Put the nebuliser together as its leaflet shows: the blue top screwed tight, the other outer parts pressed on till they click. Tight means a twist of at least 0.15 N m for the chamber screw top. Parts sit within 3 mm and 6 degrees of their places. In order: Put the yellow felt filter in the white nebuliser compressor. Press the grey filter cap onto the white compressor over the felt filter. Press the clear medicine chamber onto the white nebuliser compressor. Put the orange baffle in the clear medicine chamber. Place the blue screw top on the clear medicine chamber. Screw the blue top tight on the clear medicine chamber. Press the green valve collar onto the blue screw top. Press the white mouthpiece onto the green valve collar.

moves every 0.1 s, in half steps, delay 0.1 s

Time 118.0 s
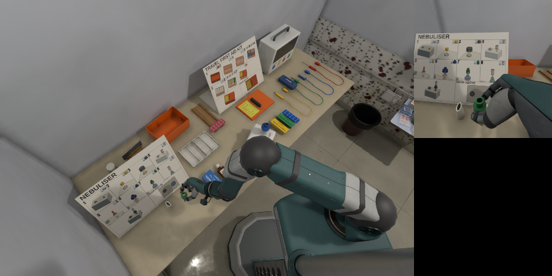C560 R484749318442575469453500588013t516527624i516564625m506545563e539624307

R584478574500522500500
R584478574500522500500
R587478575500524500500
R587478575500526500500
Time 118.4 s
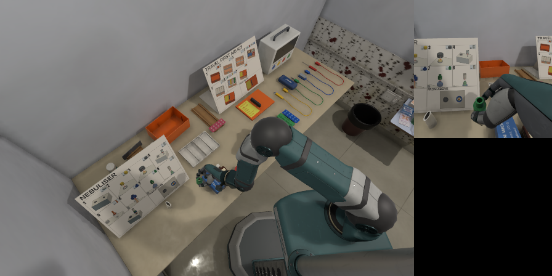C560 R499745332438575478466500594013t516527624i516564625m506545563e544620315

R585480576499526498500
R585480576499526498500
R584482574500526500500
R586482573502528499500
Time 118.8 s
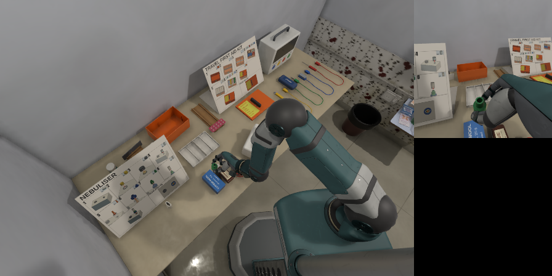C560 R516741347435575489484501599013t516527624i516564625m506545563e554615326

R587480575502528499500
R587480575500528500500
R588480573500528500500
R589480574500528500500
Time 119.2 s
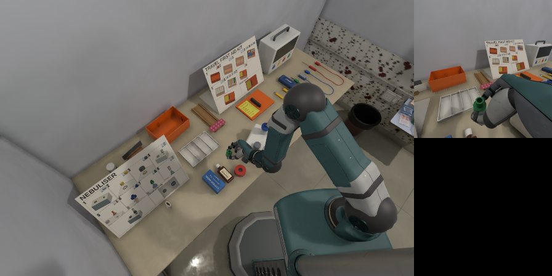C560 R534737362434575502504501600013t516527624i516564625m506545563e565611335

R589478574502528499500
R588476573500528500500
R589476572500528500500
R589476572500526500500
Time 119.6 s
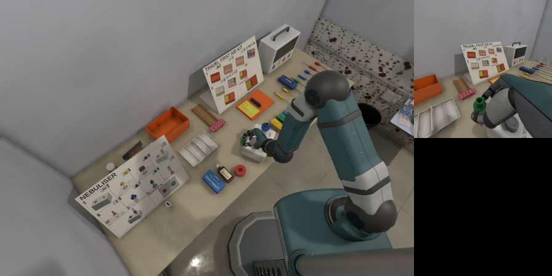C560 R551732377436575515524501597013t516527624i516564625m506545563e579607341

R589478572501526497500
R589478572502526499500
R590484569500524500500
R587490566500524500500
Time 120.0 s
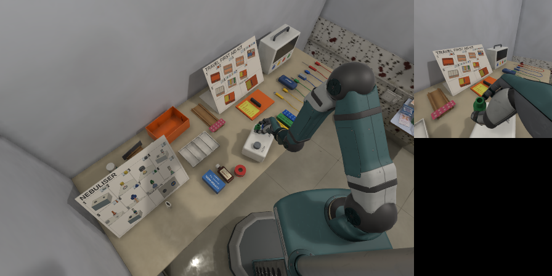C560 R569727392440575527541501591013t516527624i516564625m506545563e592602343

R572500555499518498500
R555512539499514498500
R534520523
R519520511502504499500
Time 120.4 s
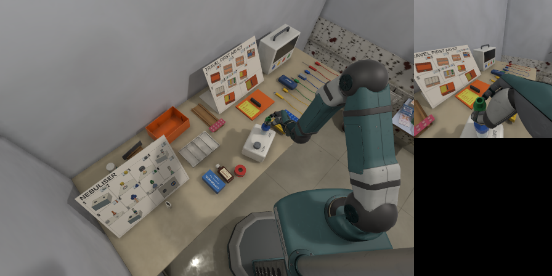C560 R582728403443576533552501586013t516527624i516564625m506545563e601603346

R509514504
hold
Rt501517495
hold
R499500498
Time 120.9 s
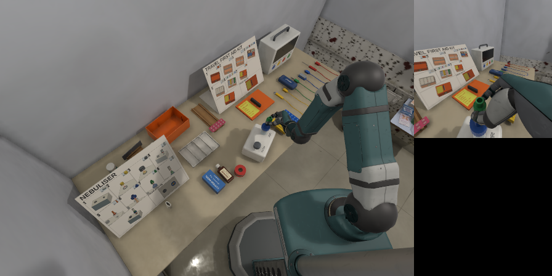C560 R583730404444576534552500585013t516527624i516564625m506545563e602606348

R497502495
R495502494
R495504494500498500500
R495504494
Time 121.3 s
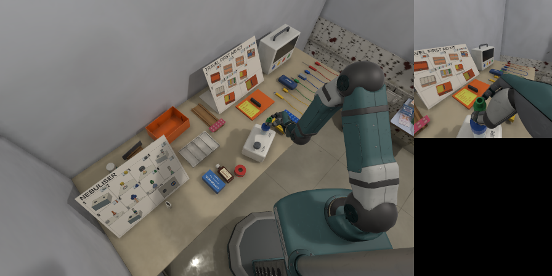C560 R583731403444575534552500585013t516527624i516564625m506545563e602606348

R496506496
R497510499
R500512500
R500512500
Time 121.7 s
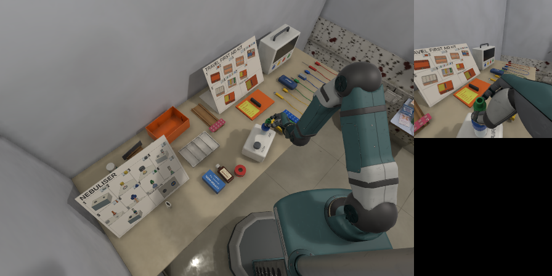C560 R582732402444575534552500586013t516527624i516564625m506545563e601607349

R500512500
R500512500
R500512500
R500510500
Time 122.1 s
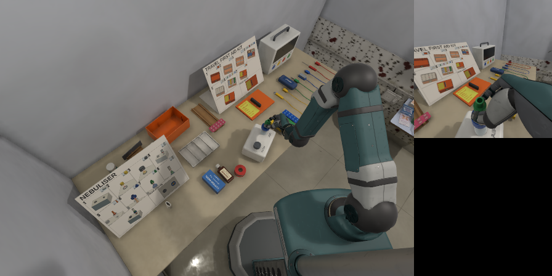C560 R582735402444575533551500586013t516527624i516564625m506545563e601610350

R502512499
R502512499
R500512500
R500512500
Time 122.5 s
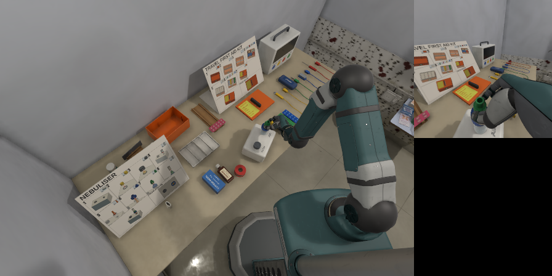C560 R582737402444575534552500586013t516527624i516564625m506545563e600612352

R500512500
R500512500
R502512499
R501500502500500500500
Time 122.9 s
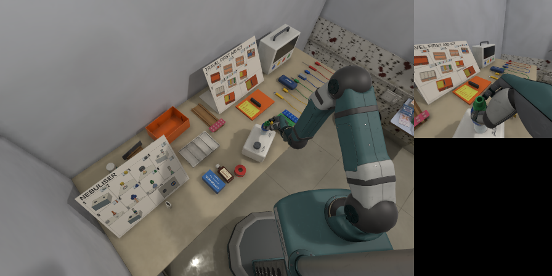C560 R582738402443575534552500586012t517527624i517564625m506545563e600613353

R500500500
hold
hold
hold
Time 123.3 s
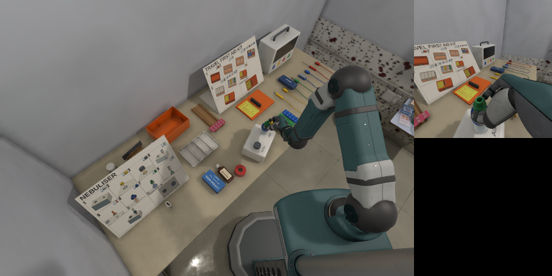C560 R582738402443575534552500586012t517527624i516564625m506545563e600613352

hold
R500500500497500499500
R500498500
hold
R502502499
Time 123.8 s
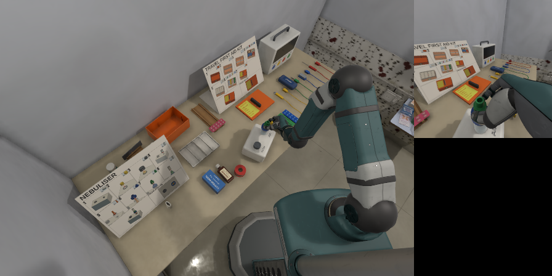C560 R582738402444576533551501586012t516527624i516564625m506545563e600612352

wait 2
Rt500513497i501488497
Rt500504499i500496499
Rt500499500i500501500
Rt500497500i500503500
Rt500495500i500505500
Rt499489500i500512500m500499505
Rm500498507
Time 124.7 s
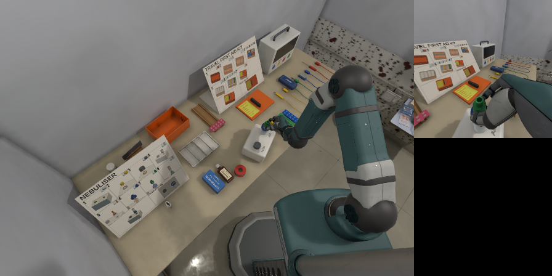C560 R582738402444576533552501586017t516524624i516568625m506545563e600613352

Rt499494500i499507500m500498508
Rm500500506
Rm500501504
R500496500m500501503
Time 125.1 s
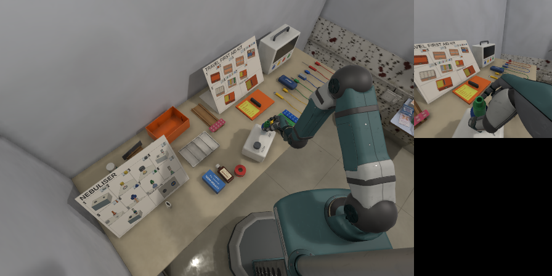C560 R582738402444576533552501586030t515515624i515578625m506543571e600613352

R501478497
R496460497501498497500
R464456504500488496500
R426466512498478492500t500497500i500504500
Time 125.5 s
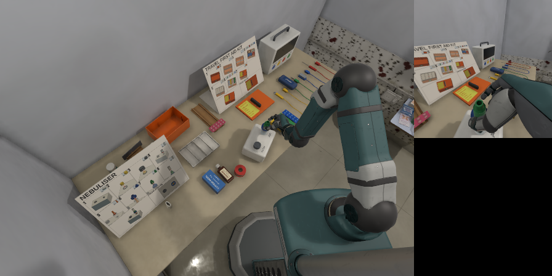C560 R582734402444576533551500586030t515515624i515578625m506544574e601609350

R401484512497472490500
R392498498497470490500t500494500i500506500
R394508477500470491500t500495500i500505500
R401510458501470493500i500503500
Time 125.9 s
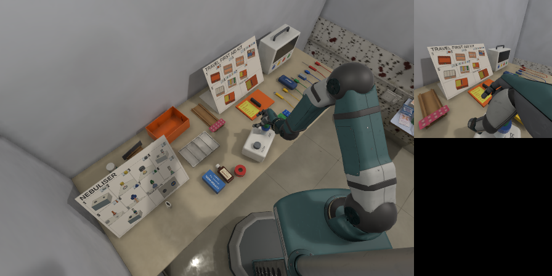C560 R564730403444580522535499594035t515513624i515582625m506544574e592605345

R407514444499472494500
R412514432497472495500
R418516425497474495500
R422516420500474496500
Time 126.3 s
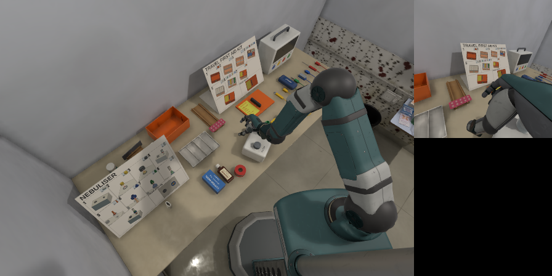C560 R545733392445583510515498599040t515509624i515584625m506544574e581606341

R426516419500472496500
R425516417500472496500
R423516418500472496500
R422518420499472494500
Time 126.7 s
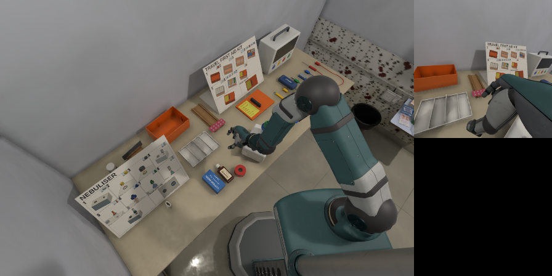C560 R530736375448585500495497600040t515509624i515584625m506544574e571607336

R420518424499472494500
R418520425500472496500
R414520427500470496500
R412520427502470495500
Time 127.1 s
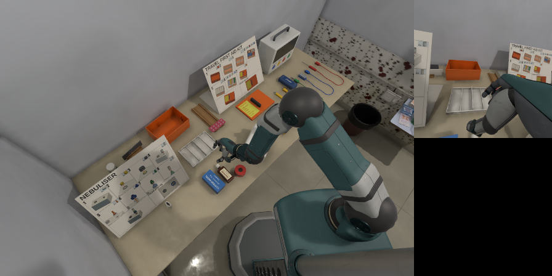C560 R515740360452587489475498597040t515509624i515584625m506544574e560610329

R413518429502472495500
R413518429502472495500
R415516428502472495500
R414514427502474495500
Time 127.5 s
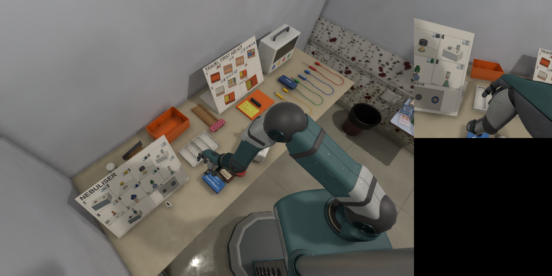C560 R497745345459589481455498590040t515509624i515584625m506544574e550614320

R418514425502474495500
R420514424502474495500
R420516424503476496500
R422520425503476496500
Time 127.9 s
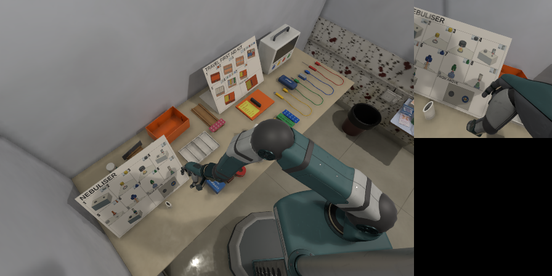C560 R480748330467591476439500579040t515509624i515584625m506544574e543618310

R428530427503478496500
R437538436501482497500
R457542454502488499500
R476536474500494500500
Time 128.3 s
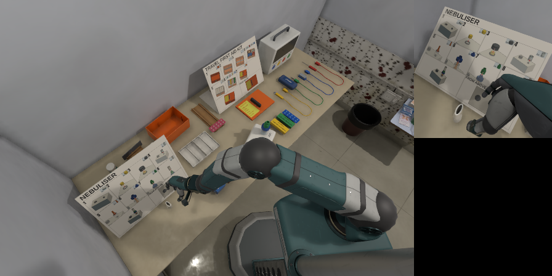C560 R466754315474593473428500569040t515509624i515584625m506544574e536626302

R493522490
R500508496
hold
hold
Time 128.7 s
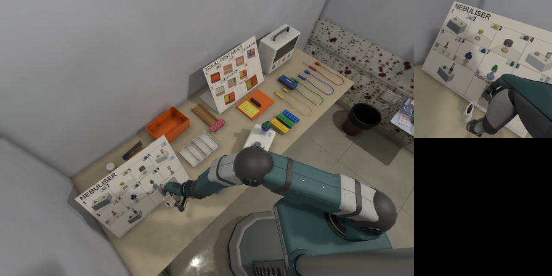C560 R463760312475593472426501567040t515509624i515584625m506544574e534632300

R496516496500498500500t500501500i500499500
R491534491t500506500i500495500m500500499
R490544489500496500500m499500500
R490540489i500495500m500500501
